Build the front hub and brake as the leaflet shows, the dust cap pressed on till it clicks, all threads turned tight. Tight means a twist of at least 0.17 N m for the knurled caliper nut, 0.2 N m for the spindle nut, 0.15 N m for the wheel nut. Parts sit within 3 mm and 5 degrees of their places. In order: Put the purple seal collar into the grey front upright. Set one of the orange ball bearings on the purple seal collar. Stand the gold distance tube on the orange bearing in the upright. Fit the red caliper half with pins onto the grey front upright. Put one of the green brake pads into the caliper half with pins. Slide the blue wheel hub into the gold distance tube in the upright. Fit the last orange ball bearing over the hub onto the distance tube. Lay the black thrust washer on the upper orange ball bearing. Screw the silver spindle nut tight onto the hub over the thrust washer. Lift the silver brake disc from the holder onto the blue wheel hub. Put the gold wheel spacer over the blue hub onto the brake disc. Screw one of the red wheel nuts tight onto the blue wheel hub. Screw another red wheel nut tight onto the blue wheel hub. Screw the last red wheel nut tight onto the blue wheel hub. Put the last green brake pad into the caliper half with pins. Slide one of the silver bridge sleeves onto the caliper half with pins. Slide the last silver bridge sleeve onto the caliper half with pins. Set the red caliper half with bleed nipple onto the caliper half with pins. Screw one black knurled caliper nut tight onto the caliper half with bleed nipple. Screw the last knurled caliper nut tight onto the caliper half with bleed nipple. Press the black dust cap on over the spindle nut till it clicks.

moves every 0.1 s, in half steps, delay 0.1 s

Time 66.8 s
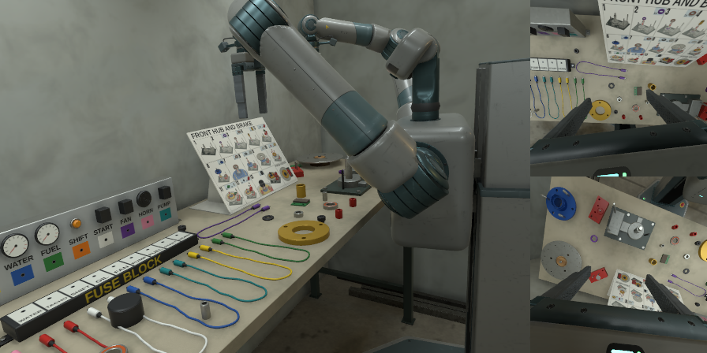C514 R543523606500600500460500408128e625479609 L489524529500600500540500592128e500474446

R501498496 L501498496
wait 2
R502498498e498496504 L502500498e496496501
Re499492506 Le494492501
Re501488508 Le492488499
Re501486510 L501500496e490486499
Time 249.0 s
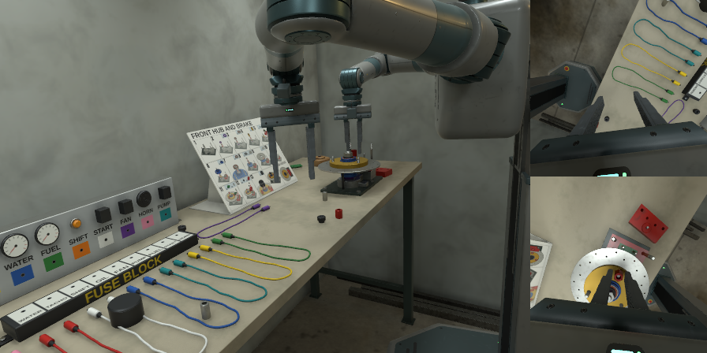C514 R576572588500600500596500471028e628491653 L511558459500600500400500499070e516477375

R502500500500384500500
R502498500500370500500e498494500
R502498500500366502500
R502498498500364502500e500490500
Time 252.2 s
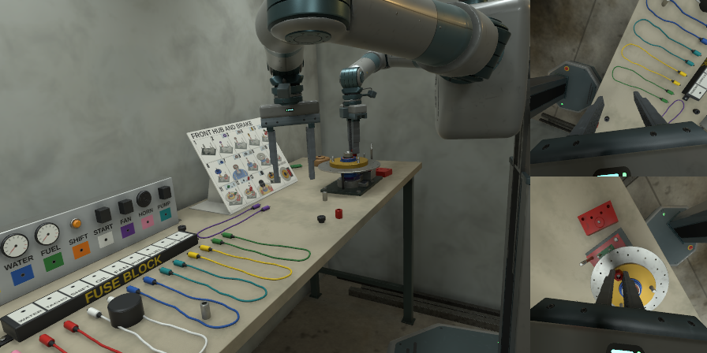C514 R576571588500600500521500402018e627484653 L511558459500600500400500499070e516477375

R502500500500502500500
R502500500500530500500
R502500500500574500500e498500500
R502500500500612500500
R502500500500630500500
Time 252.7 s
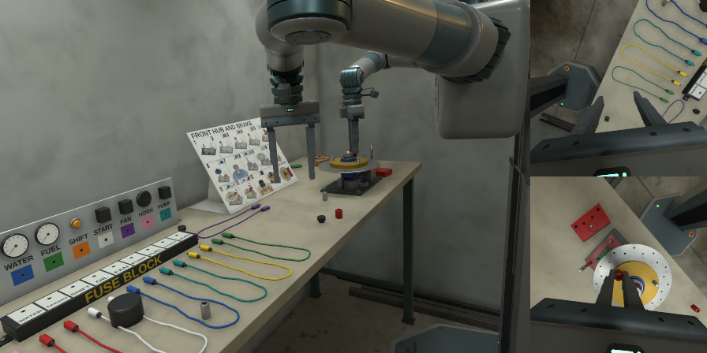C514 R576571588500600500495500400018e627484653 L511558459500600500400500499070e516477375

R502500500500634500500e502506502
R502500500500634502500
R502500500500636500500e498500500
R502500500500636500500
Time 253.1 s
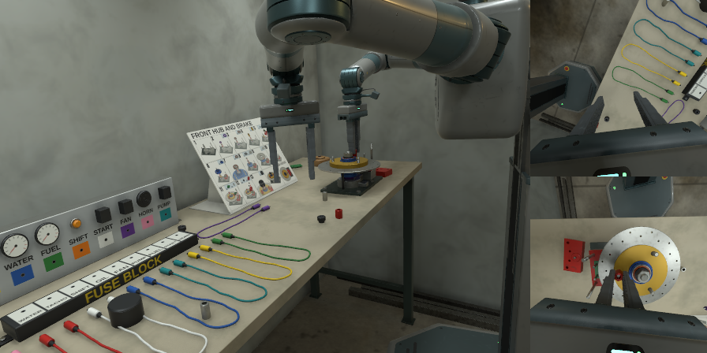C514 R576571588500600500424500435018e627485653 L511558459500600500400500499070e516477375

R502500500500636500500
R502500500500636500500e502508502
R502500500500636500500
R502500500500636500500
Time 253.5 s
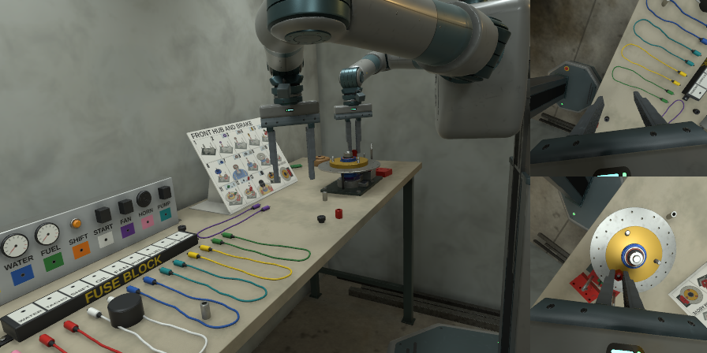C514 R576571588500600500401500514018e627486653 L511558459500600500400500499070e516477375

R502500500500636500500e496506498
R502500500500636500500
R502500500500634500500
R502500500500634500500e496504498
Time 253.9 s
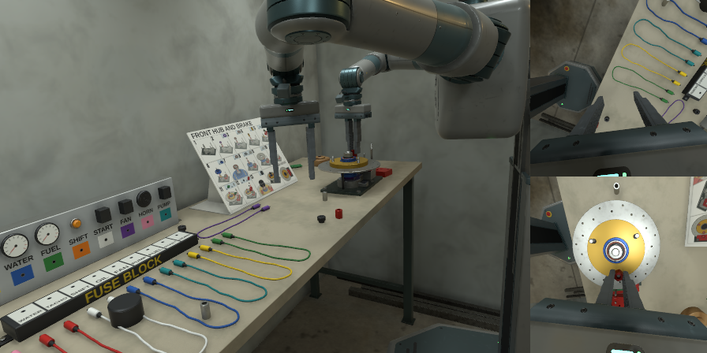C514 R576571588500600500444500583018e628487653 L511558459500600500400500499070e516477375

R502500500500636500500
R502500500500636500500
R502500500500636500500e496506498
R502500498500636500500
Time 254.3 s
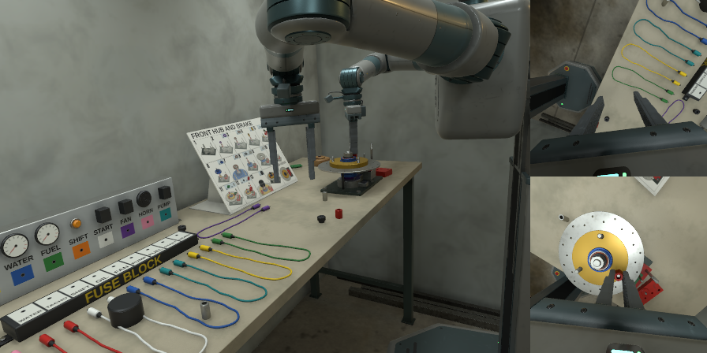C514 R576571588500600500523500597018e628489653 L511558459500600500400500499070e516477375

R502500498500636500500
R502500498500636500500e500506502
R502500498500634500500
R502500498500634500500
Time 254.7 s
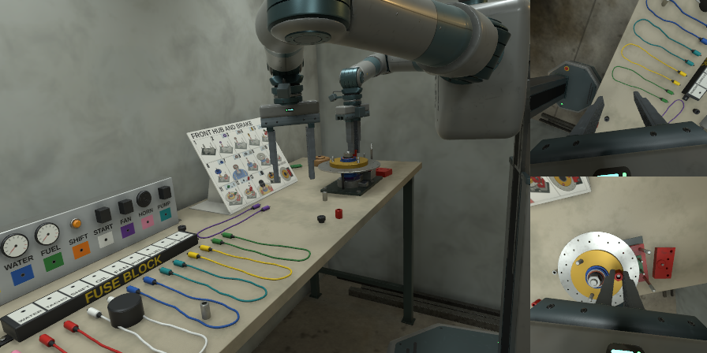C514 R576572588500600500588500548018e628490653 L511558459500600500400500499070e516477375

R502500498500636500500e498506500
R502500498500616500500
R502500498500572500500
hold
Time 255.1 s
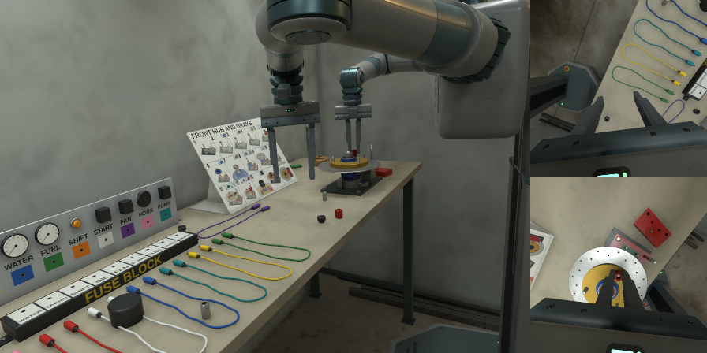C514 R576572588500600500597500475018e628490653 L512558459500600500400500499070e516477375

hold
hold
hold
R502500498500500500510
hold
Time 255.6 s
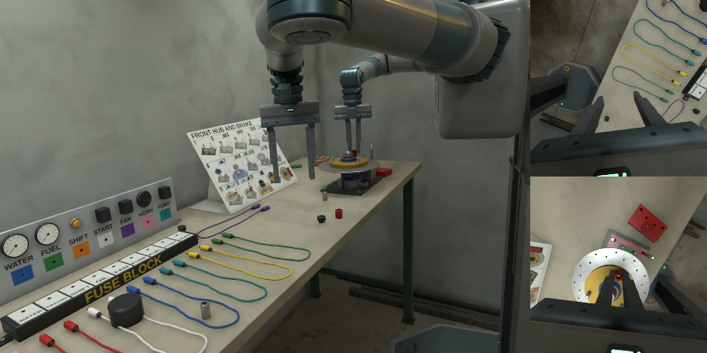C514 R576572588500600500595500468018e628491653 L511558459500600500400500499070e516477375

hold
hold
R502498500500478500500
R502498500500436500500e498492500
R502498500500396500500
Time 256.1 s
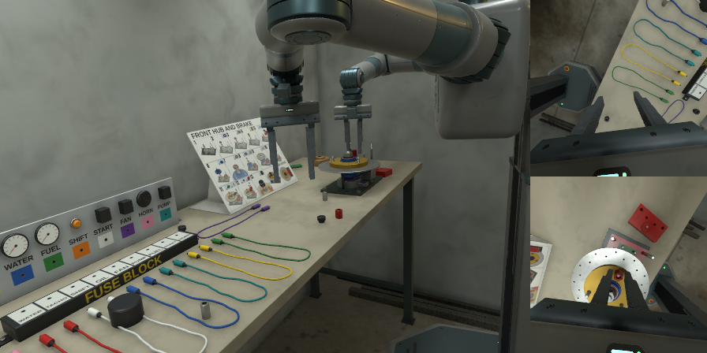C514 R576572588500600500596500471028e628491653 L511558459500600500400500499070e516477375

R500498500500374500500
R500498500500366500500e496492499
R502498500500364500500
R502498500500364502500
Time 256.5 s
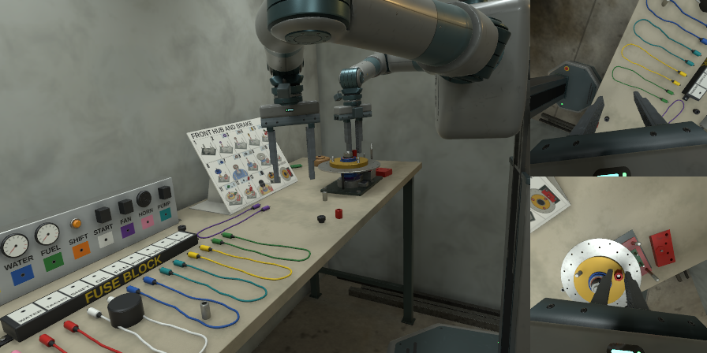C514 R576572588500600500592500539028e628490653 L511558459500600500400500499070e516477375

R502500498500364502500e498498498
R502500500500366500500
R502498500500366500500e494490497
R502498500500366500500
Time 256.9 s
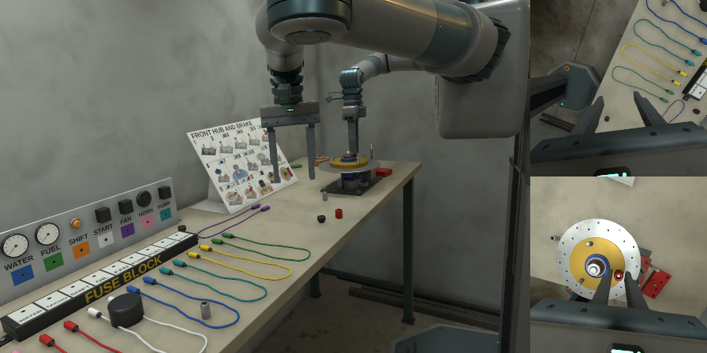C514 R576572588500600500533500594028e628489653 L512558459500600500400500499070e516477375

R502498498500364500500
R502500498500364500500e496492499
R502498498500364500500
R502498500500366500500
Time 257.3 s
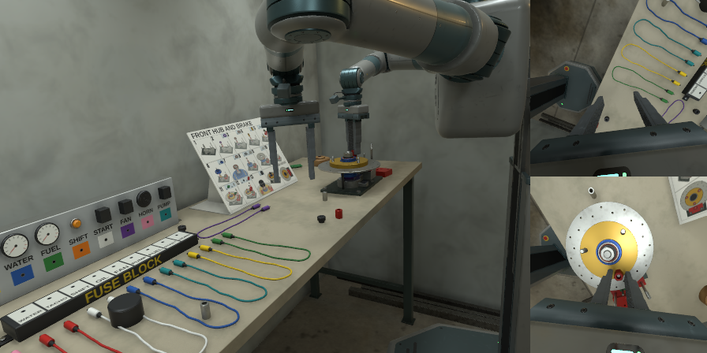C514 R576572588500600500462500593028e628488653 L511558459500600500400500499070e516476375

R502498500500366500500e496496498
R502498500500366500500
R502498498500364500500e494492497
R502498498500364500500
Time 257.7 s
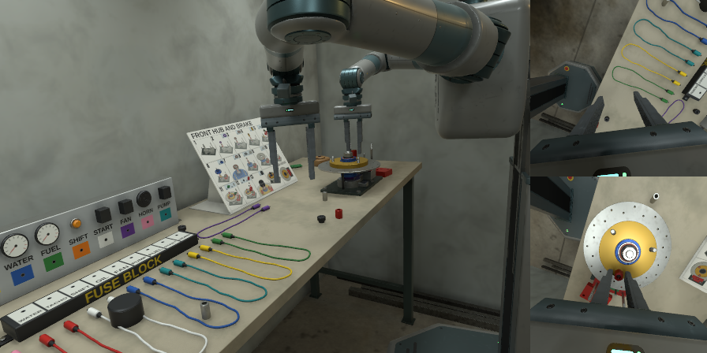C514 R576572588500600500406500535028e627487653 L512558459500600500400500499070e516477375

R502498498500364500500
R502498500500364500500e496494498
R502498500500366500500
R500498500500366500500e494490497
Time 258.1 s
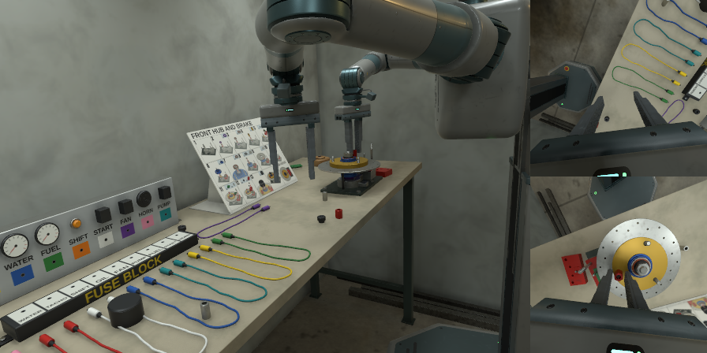C514 R576572588500600500417500445028e627486653 L511558459500600500400500499070e516477375

R500500498500366500500
R502500498500364500500e494492497
R502498500500378500500
R502498500500420500500
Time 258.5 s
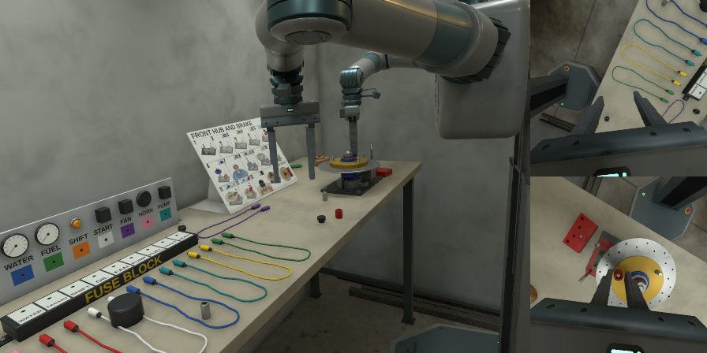C514 R576572588500600500484500401028e627485653 L511558459500600500400500499070e516477375

R502498500500462500500
hold
hold
hold
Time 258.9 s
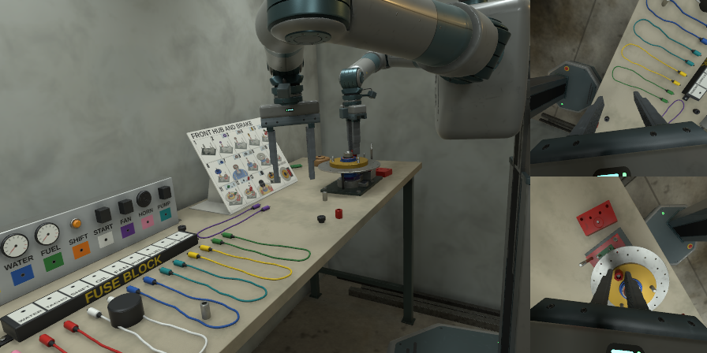C514 R576572588500600500520500402028e627484653 L511558459500600500400500499070e516477375

R502498498502502500472
hold
R502498500500500500500
hold
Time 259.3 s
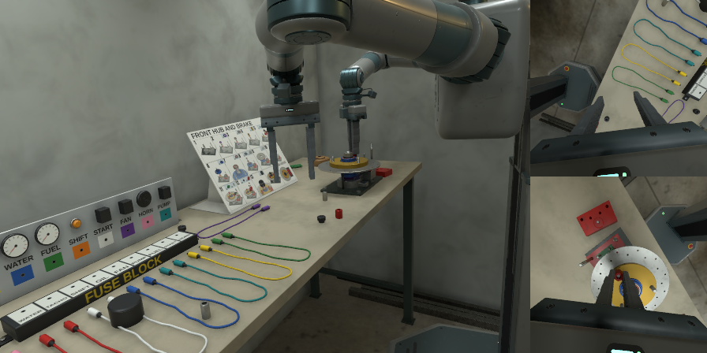C514 R576572588500600500519500402018e627484652 L511558459500600500400500499070e516477375

R502498500500514500500
R502498500500556500500
R502498500500598500500e498502500
R502498500500624500500
R502500500500632500500
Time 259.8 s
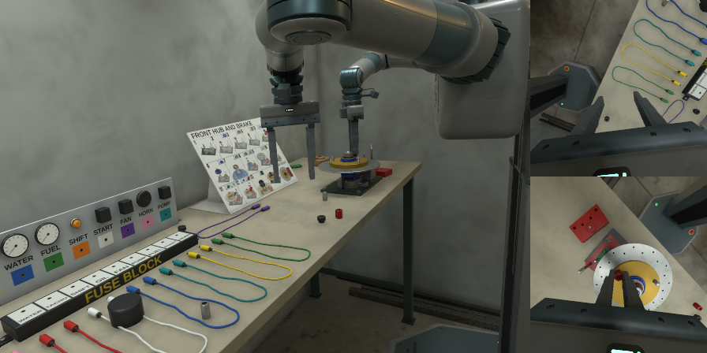C514 R576572588500600500491500400018e627485653 L511558459500600500400500499070e516477375

R502500500500634500500e502504502
R502500500500636500500
R502500500500636500500
R502500500500636500500e496506498
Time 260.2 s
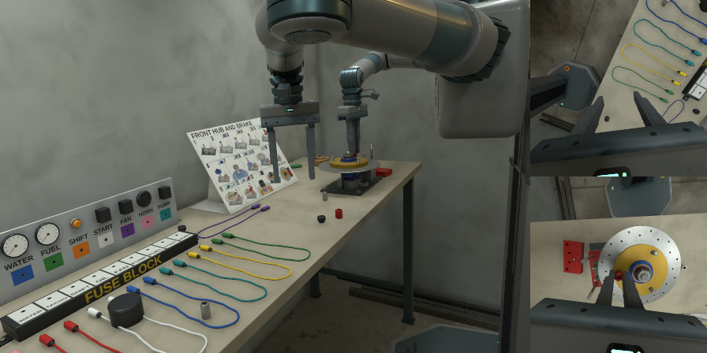C514 R576572588500600500422500438018e627485653 L511558459500600500400500499070e516477375

R502500500500634500500
R502500500500634500500
R502500500500634500500e496506498
R502500500500636500500
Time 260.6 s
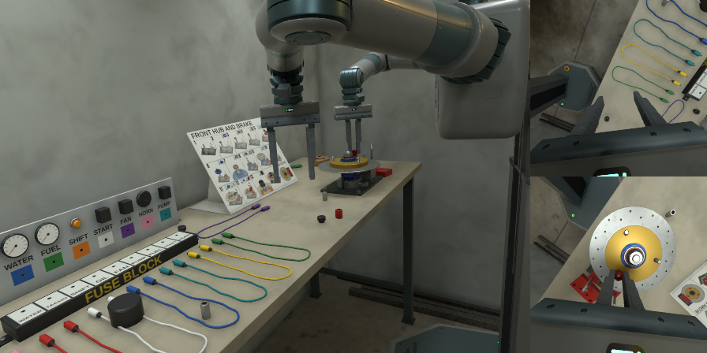C514 R576572588500600500401500516018e628487653 L511558459500600500400500499070e516477375

R502500500500636500500
R502500500500636500500e498504500
R502500500500636500500
R502500500500636500500
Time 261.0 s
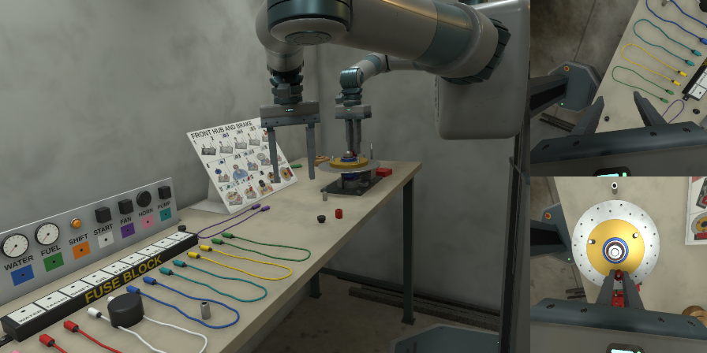C514 R576572588500600500437500578018e628488653 L511558459500600500400500499070e516477375

R502500500500636500500e496506498
R502500500500634500500
R502500500500634500500
R502500500500634500500e498506500
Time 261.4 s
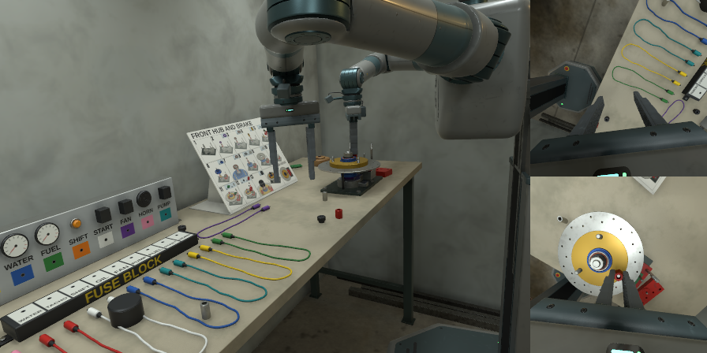C514 R576572588500600500515500599018e628489653 L512558459500600500400500499070e516477375

R502500498500636500500
R502500498500636500500
R502500498500636500500e500506502
R502500498500634500500
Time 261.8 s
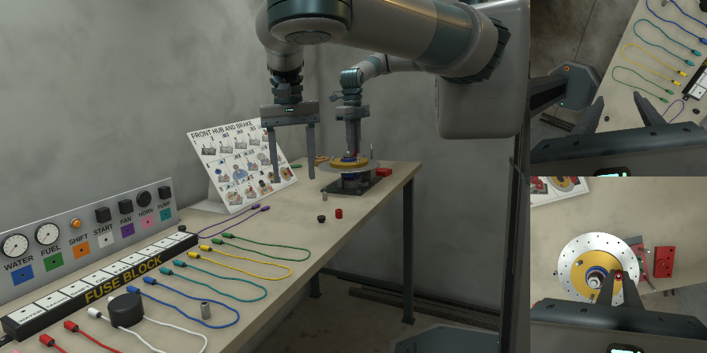C514 R576572588500600500589500547018e628490653 L511558459500600500400500499070e516477375

R502500498500628500500
R502500498500590500500e500502502
hold
hold
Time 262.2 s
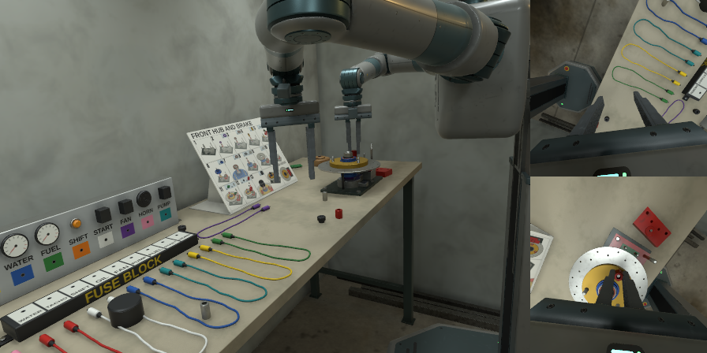C514 R576572588500600500596500473018e628491653 L511558459500600500400500499070e516477375

hold
hold
R502500500500500500510
hold
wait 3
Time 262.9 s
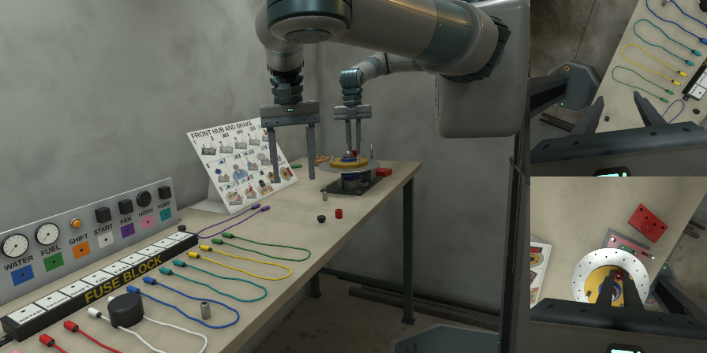C514 R576572588500600500595500468018e628491653 L511558459500600500400500499070e516476375

hold
R502498498500492500500
R502498498500454500500
R502498498500410500500
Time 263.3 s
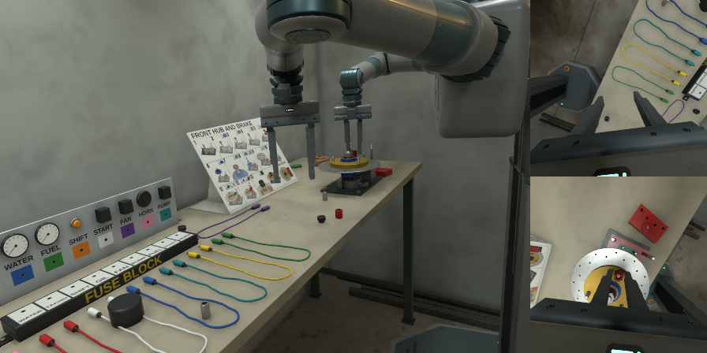C514 R576572588500600500596500471028e628491653 L511558459500600500400500499070e516476375

R502498500500378500500e496494498
R500498500500366500500
R500498500500364500500e500490502
R502498498500364500500
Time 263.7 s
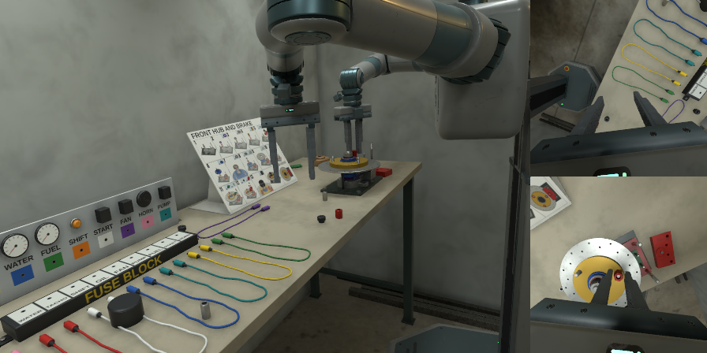C514 R576572588500600500591500541028e628490653 L512558459500600500400500499070e516477375

R502498498500364500500e496492499
R502498498500364500500
R502498500500364500500e498490500
R502498500500364500500
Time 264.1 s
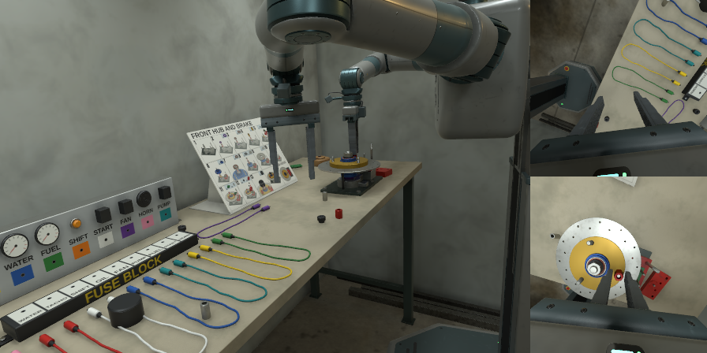C514 R576572588500600500530500595028e627489653 L511558459500600500400500499070e516477375

R502498500500364500500
R502498498500364500500e498496500
R502500498500364500500
R502498498500362500500e498490500
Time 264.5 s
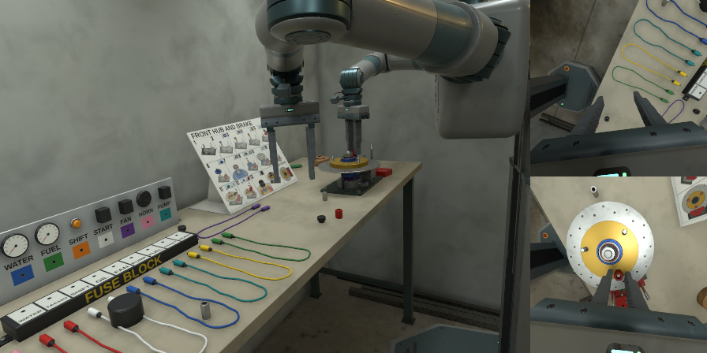C514 R576572588500600500450500586028e627488653 L512558459500600500400500499070e516477375

R502498500500362500500
R502498500500364500500
R502500500500364500500e500496500
R502500500500364500500
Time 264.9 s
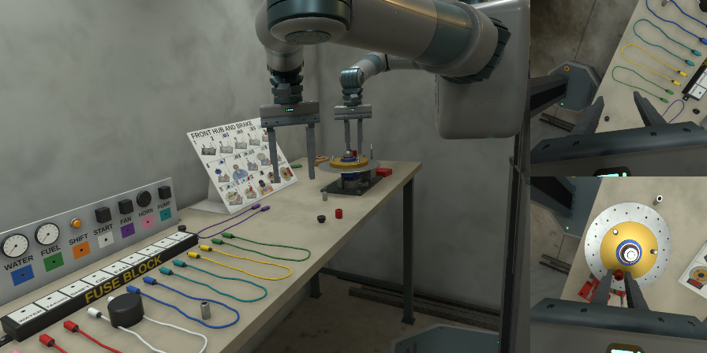C514 R576572588500600500402500520028e628487653 L511558459500600500400500499070e516477375

R500498500500364500500e494486497
R502498498500372500500
R502498498500410500500
hold
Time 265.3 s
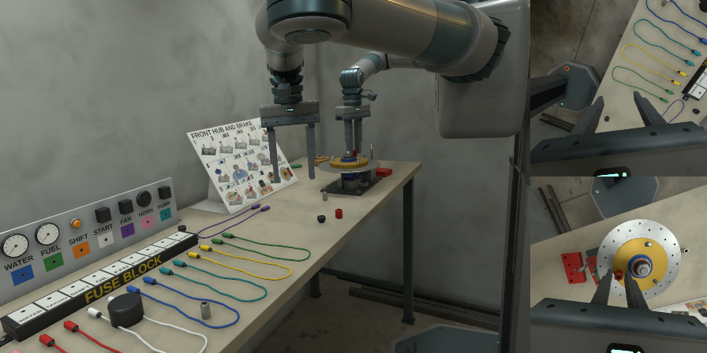C514 R576572588499600500418499443028e627485653 L511558459500600500400500499070e516477375

hold
R502498500500498500500
hold
hold
R500498500500500500472
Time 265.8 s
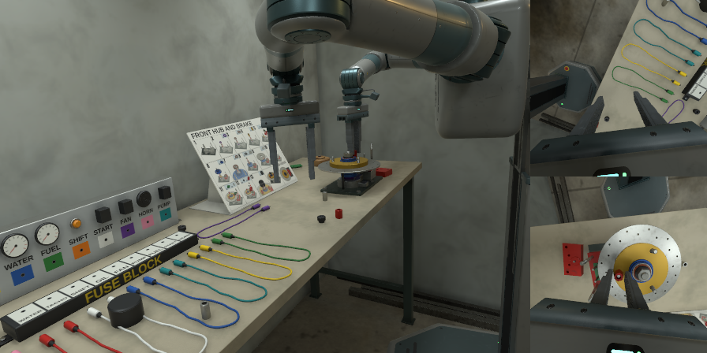C514 R576572588500600500425500434028e628485653 L511558459500600500400500499070e516477375

hold
hold
hold
R502498500500508500500
R502498500500546500500
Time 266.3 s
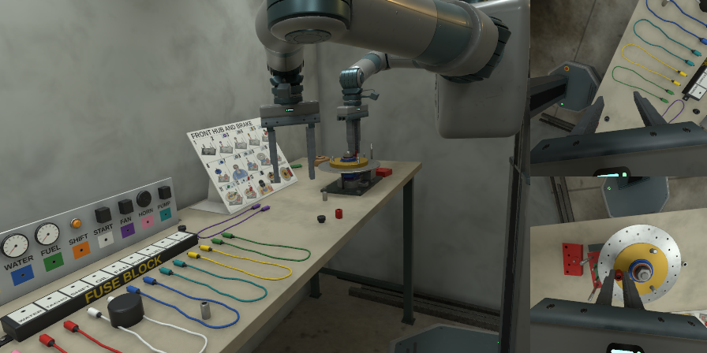C514 R576572588500600500425500434018e627485653 L512558459500600500400500499070e516477375

R502500500500588500500
R502500500500618500500e498504500
R502500500500628500500
R502500500500632500500
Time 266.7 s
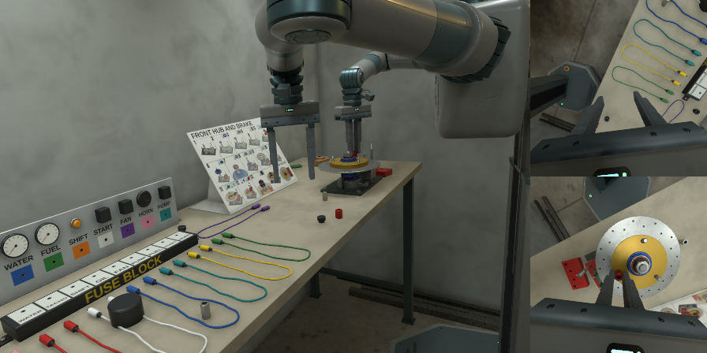C514 R576572588500600500407500462018e628486653 L511558459500600500400500499070e516477375

R502500500500632500500e498506500
R502500500500632500500
R502500500500632500500e494502497
R502500500500632500500
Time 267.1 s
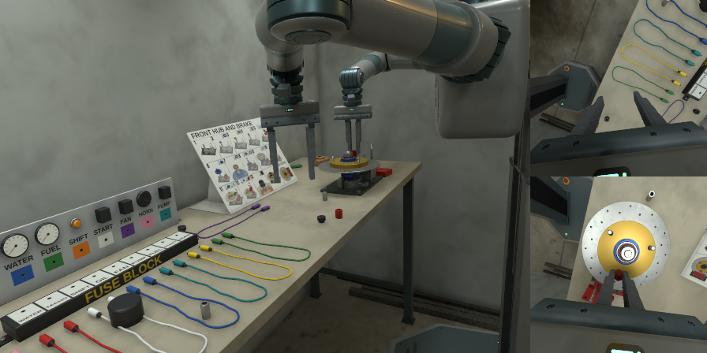C514 R576572588500600500413500549018e628487653 L511558459500600500400500499070e516477375

R502500500500632500500
R502500500500632500500e498506500
R502500500500632500500
R502500500500632500500
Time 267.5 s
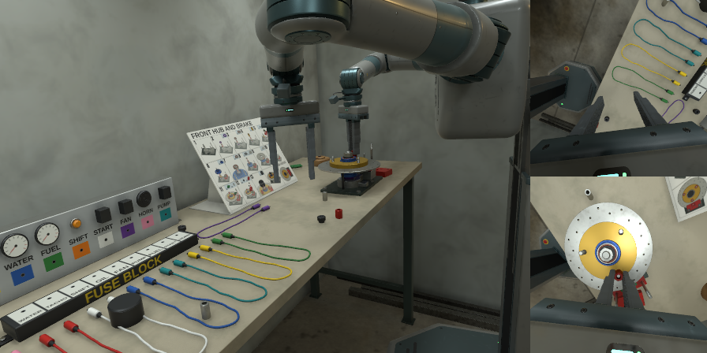C514 R576572588500600500466500594018e628488653 L511558459500600500400500499070e516477375

R502500500500630500500e498508500
R502500498500616500500
R502500498500600500500
R502500498500590502500e500502500
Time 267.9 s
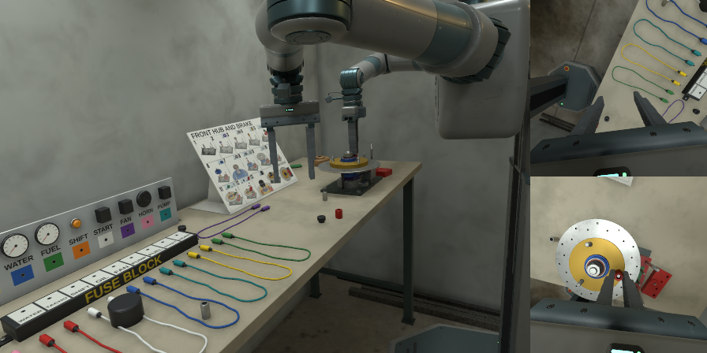C514 R576572588500600500552500586018e628489653 L511558459500600500400500499070e516477375

R502500498500586502500
R502500498500586500500
R502500500500582500500
R502500500500558500500
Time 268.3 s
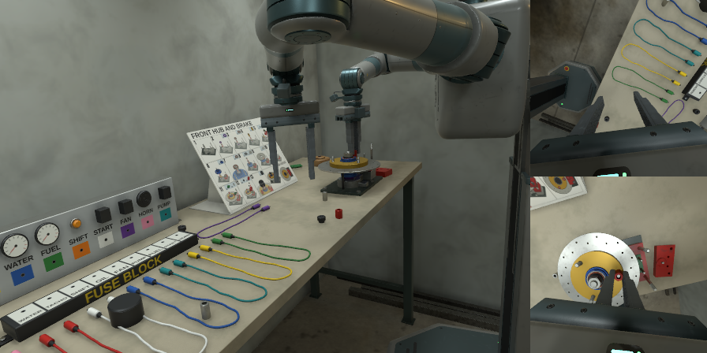C514 R576572588500600500588500548018e628490653 L511558459500600500400500499070e516477375

R502500500500532500500
hold
hold
hold
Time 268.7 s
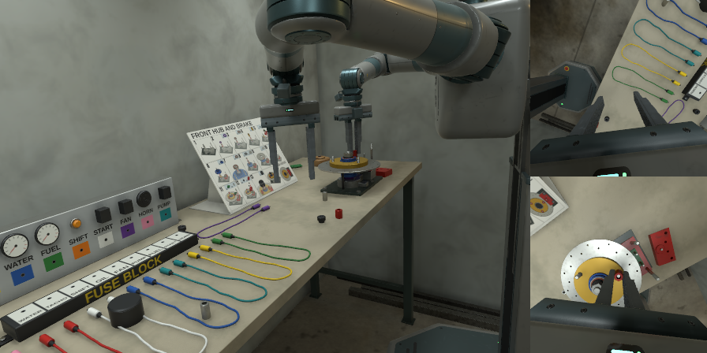C514 R576572588500600500597500525019e628491653 L512558459500600500400500499070e516477375

R502500500500504500510
R502500500500502500509
hold
hold
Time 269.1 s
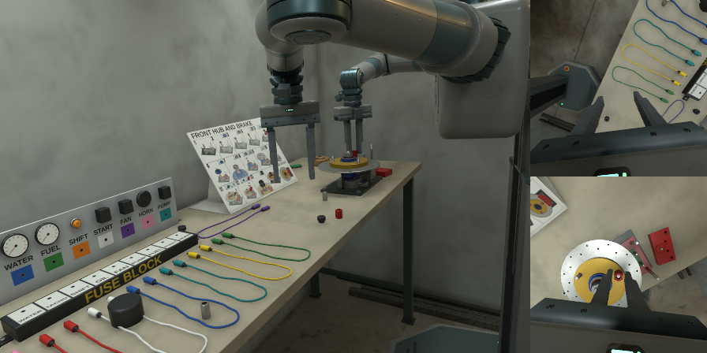C514 R576572588500600500597500524028e628491653 L511558459500600500400500499070e516477375

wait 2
R502478498e500482500
R499458492500498500500
R490446468500486500500
R480450439500470500500
R467468407500454500500e383472465
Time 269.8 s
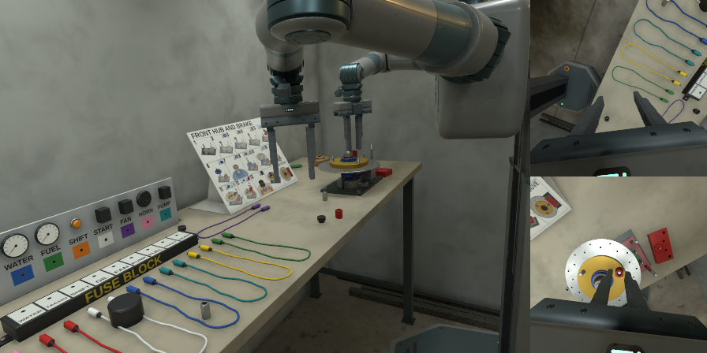C514 R575567587500600500597500526028e627487653 L512558459500600500400500499070e516477375

R458488386500446500500e353478447
R455508375500440500500
R454520373500440500500
R455530375498440500500
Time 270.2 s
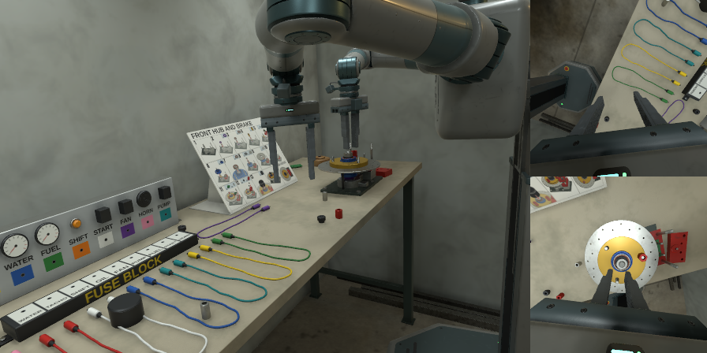C514 R568564568500600501584500554028e603483644 L511558459500600500400500499070e516477375

R457536378498440500500e364524408
R459540380498440502500e376524400
R457540380498440502500
R457540380498442502500
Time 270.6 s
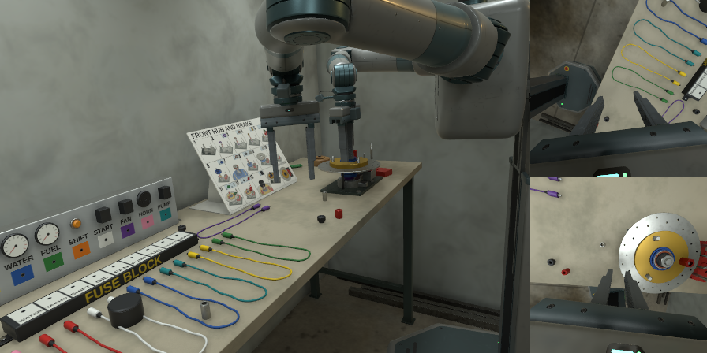C514 R560570546501600501558499581028e577487627 L511558459500600500400500499070e516477375

R457542380498442502500
R459542380500442502500
R459542382500442502500e424530382
R458540386500444502500
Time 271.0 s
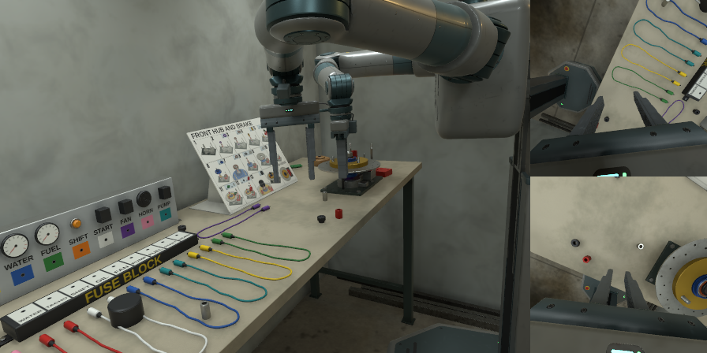C514 R553577527500600500530500595028e560493607 L511558458500600500400500499070e516477375

R461538396498448502500
R472536422498460502500
R484536452498476502500
R495524479498488502500
